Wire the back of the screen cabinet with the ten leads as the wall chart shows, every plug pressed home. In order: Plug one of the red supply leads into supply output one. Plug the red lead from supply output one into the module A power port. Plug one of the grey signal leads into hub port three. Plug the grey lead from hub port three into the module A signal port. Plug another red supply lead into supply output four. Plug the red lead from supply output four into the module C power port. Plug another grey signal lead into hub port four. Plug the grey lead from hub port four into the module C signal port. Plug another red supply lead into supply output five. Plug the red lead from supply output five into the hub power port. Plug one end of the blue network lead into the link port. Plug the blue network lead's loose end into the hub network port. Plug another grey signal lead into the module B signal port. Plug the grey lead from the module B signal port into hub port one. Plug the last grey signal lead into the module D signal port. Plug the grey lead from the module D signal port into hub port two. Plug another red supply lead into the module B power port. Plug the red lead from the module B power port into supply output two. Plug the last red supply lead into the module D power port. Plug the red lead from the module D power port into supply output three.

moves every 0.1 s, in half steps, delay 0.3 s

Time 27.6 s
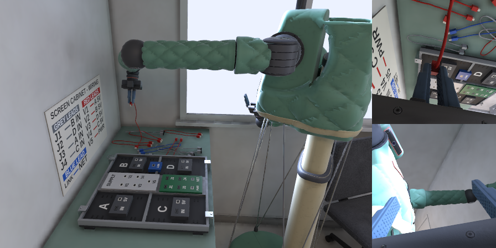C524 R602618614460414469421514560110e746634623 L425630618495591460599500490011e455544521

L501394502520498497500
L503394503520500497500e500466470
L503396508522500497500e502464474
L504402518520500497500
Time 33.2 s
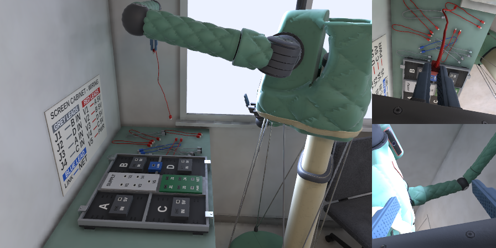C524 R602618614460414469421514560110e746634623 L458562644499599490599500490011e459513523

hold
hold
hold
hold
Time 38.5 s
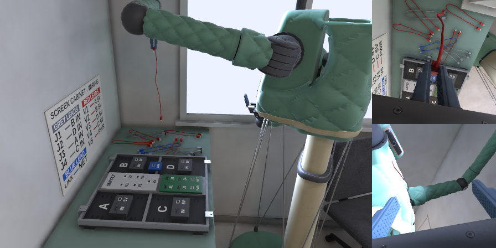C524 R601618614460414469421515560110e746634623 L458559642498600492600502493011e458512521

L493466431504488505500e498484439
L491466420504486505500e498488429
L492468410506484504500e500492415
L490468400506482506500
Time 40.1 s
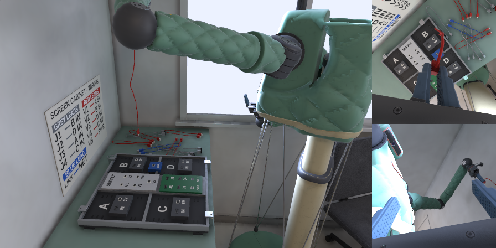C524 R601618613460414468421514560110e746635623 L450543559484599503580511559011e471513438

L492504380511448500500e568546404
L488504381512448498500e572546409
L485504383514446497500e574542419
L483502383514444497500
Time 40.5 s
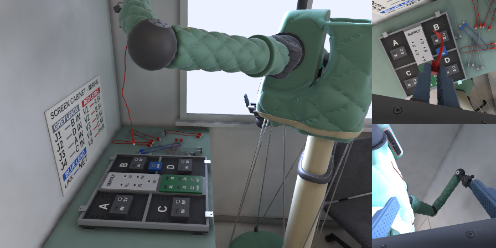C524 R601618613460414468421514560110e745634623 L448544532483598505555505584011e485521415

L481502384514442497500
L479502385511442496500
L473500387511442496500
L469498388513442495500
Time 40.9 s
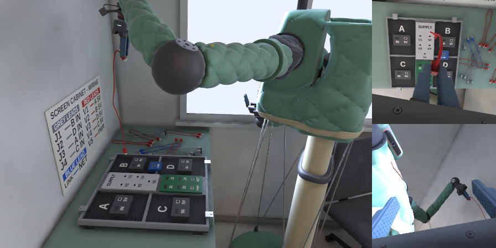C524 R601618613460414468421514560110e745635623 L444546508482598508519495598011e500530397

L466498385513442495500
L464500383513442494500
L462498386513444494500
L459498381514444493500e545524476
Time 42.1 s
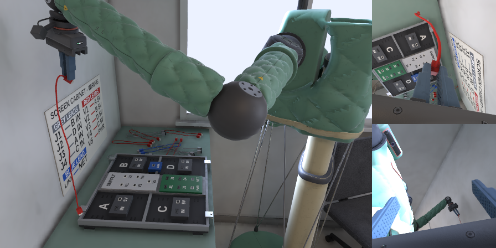C524 R601618613460414468422515560110e745635623 L420548439484598515419478554011e530547377

L478542436500470487500
L482540447500472487500
L485542457497476486500
L488542466496480489500
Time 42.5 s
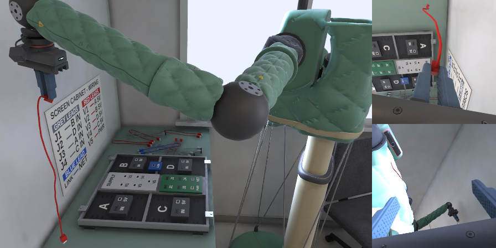C524 R601618613460414468422514560110e745635623 L412558419491598515404487526011e531547377

L493540479494484489500
L497538486494486489500
L501522496495492493500
L504506499
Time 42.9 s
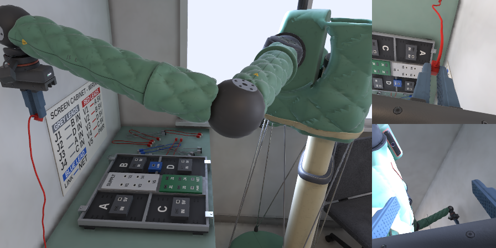C524 R601618613460414468421514560110e745635623 L409567411498599512401496510011e529545378

hold
hold
hold
hold
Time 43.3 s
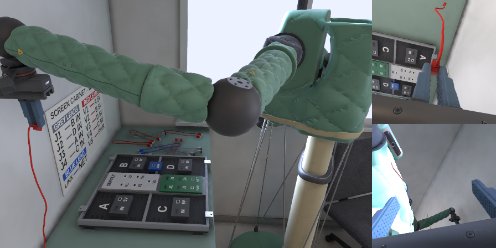C524 R601618613460414468421514560110e745635623 L408572409501600510400501505011e527545378

L501496504
L502494506
L504494505
hold
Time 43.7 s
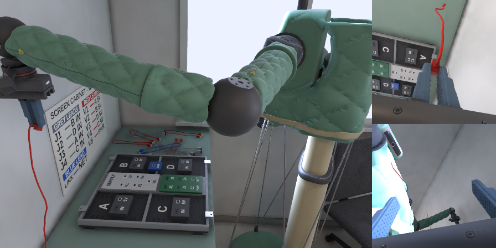C524 R601618613460414468421514560110e745635623 L408572409501600510400501505011e528545378

hold
hold
hold
L503518503e501506502
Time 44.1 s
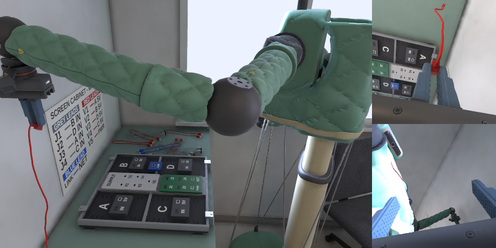C524 R601618613460414469421514560110e745635623 L408572410501600510400501506011e527545378

L503544503e504514501
L504568505e507510495
L505578509e509508497
L510588524e509502495
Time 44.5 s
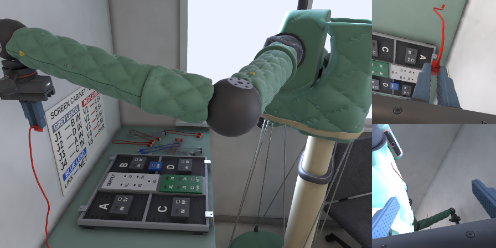C524 R601618613460414468421514560110e745635623 L408575410501600510400501506011e527545378

L514586540e506504498
L518590557496500501500
L519586567490500501500
L526588580479500501500
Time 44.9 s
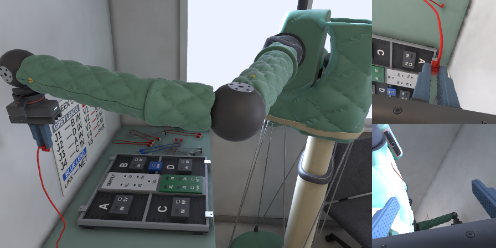C524 R601617613460414468421514560110e745635623 L409592413501600510400501505011e529547377

L528590588473500503500
L528588592470500504500
L528586592471500502500
L528584594469500502500
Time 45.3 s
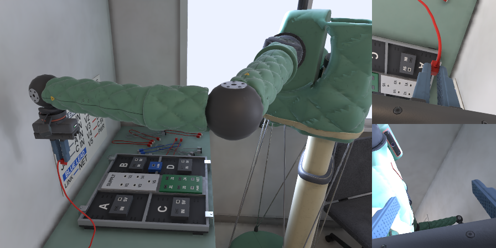C524 R601618613460414469422514560110e745635623 L413611428501600499400501505011e528547378

L531580595469500502500
L532574597471500502500
L531568601471500502500e405498569
L532564605469500502500e396498585
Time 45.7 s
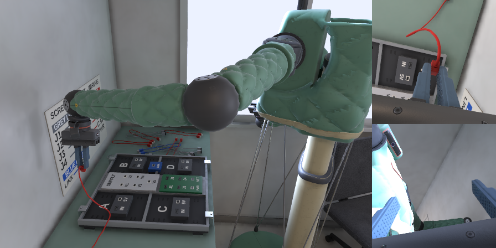C524 R601618613460414469421514560110e745635623 L418629446499597477400500505011e517545384

L530558606469500502500e396502596
L533556607471500502500e397512606
L535554613471500502500e397520618
L534550609471500502500e402522627
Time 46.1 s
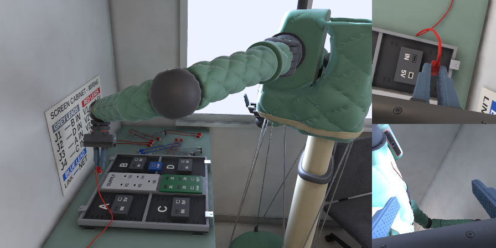C524 R601617613460414469422514560110e745635623 L423643465498591460400500505011e499545398

L533550607471500502500e408528636
L524552583477500502500
L520558557484500501500
L512562528
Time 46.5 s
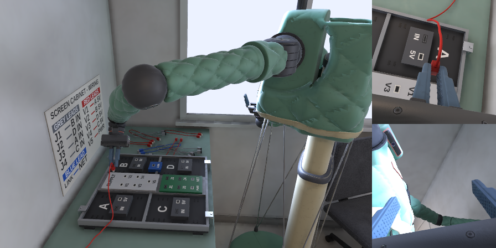C524 R601618613460414469422515560110e745635623 L429655487497581441400500505011e478548421

L506564513
L504560501e488526532
L505552502
L501530502
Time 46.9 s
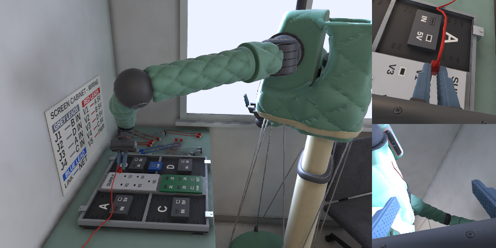C524 R601618613460414469421514560110e746635623 L432669500497572431400500505011e468555440

L501508504
hold
hold
hold
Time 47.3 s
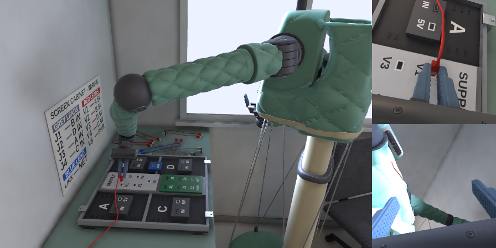C524 R601617613460414469422514560110e746635623 L432678500497573431400500505011e466560444

hold
L502498499
hold
hold
hold
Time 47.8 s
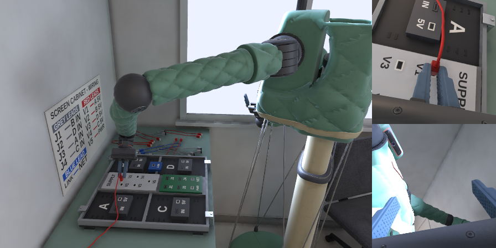C524 R601618613460414468421514560110e746635623 L433678500497573432400500505011e466560444

L502506499516502499500
L499514498531502498500
L499516496527502499500
L501512497
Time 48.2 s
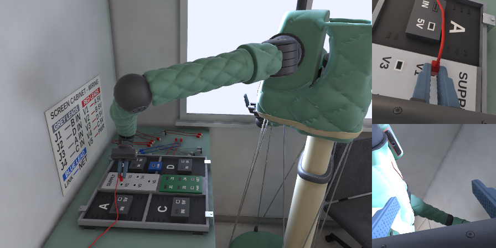C524 R601618613460414469421514560110e746635623 L432679500497573432400500505011e466560444

L501506497501500502500
L502500493494500502500
L501500496485500501500
L502502499477500502500
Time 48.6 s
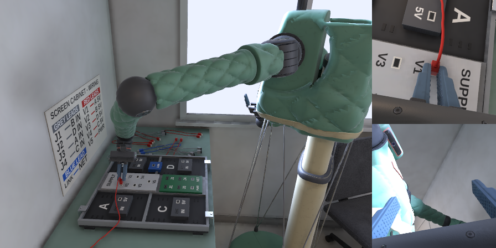C524 R602617613460414468422514560110e746635623 L432682500496582443400500506011e469560437

L503506503475500502500e474512560
L505508507480500503500
L505508507487500500500
L504510505
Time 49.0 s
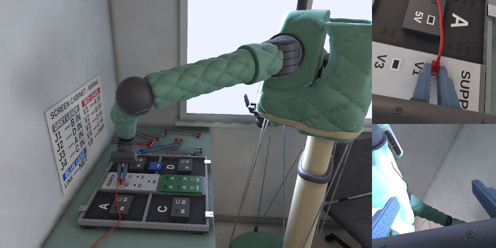C524 R601618613460414469422514560110e746635623 L432682500496575434400500506011e467562441

L503510501504500499500
L502512499508500499500
L503506497
L503506497
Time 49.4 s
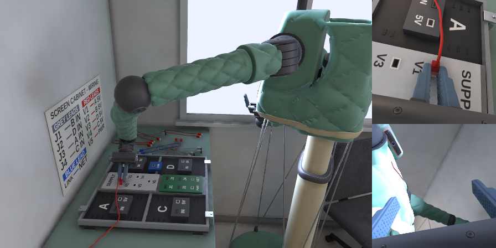C524 R601618613460414468421514560110e745635623 L432684500496569428400500506011e464563449

L504506499
hold
L503502501
L502500499
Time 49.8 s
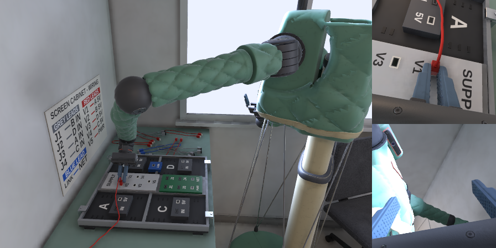C524 R601618613460414469422514560110e745635623 L432684500496570429400500506011e465564448

L502498499
hold
hold
L503498501501502502510
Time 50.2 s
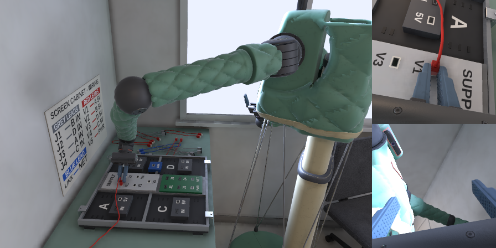C524 R601618613460414469421514560110e745635623 L432684500496570429400500506011e465564448

hold
hold
L504498499
hold
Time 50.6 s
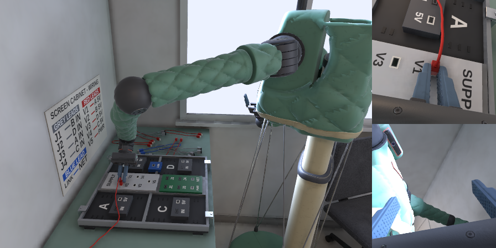C524 R601618613460414468421514560110e746635623 L432684500496571430400500506011e465563448

hold
L503496501
hold
hold
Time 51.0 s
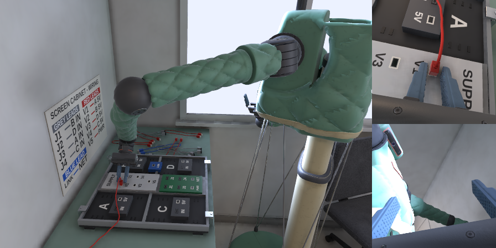C524 R601618613460414468421514560110e746635623 L432684500495571430400500506021e465563447

L503482516
L505464532
L504448547
L506442553e488480525
L506434553e486476528
L506430547502502499500e491474516
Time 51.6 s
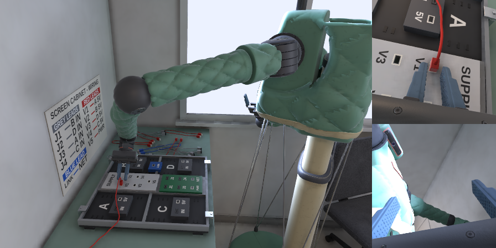C524 R601617613460414468422514560110e746635623 L432681503495571430400500507021e464563448

L500426530506512500500e499468492
L496430508512526498500e511458460
L489450474520546495500e530458422
L487472451525560493500e549464392
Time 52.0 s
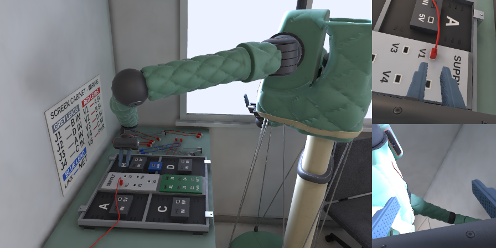C524 R601618613460414469421515560110e746635623 L433669513495572430400500507021e463558451

L487484437528568488500
L487486437527568486500
L488488436526568483500
L493488437522570479500
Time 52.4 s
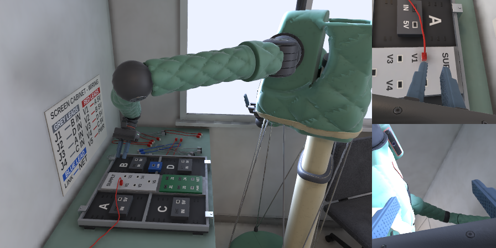C524 R601618613460414468421514560110e746635623 L430659510479580444407500536021e469549436

L493486439519570476500e589488397
L495486436517568475500
L495488436514566474500
L498490433509568471500
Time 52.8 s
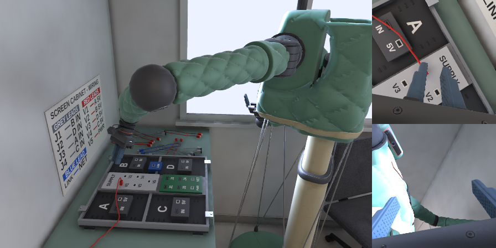C524 R601617613460414468422514560110e746635623 L428657499469590470430500571021e487546410

L500492432505568471500
L500492432502568470540
L500494428498568469540
L500494426495570468540
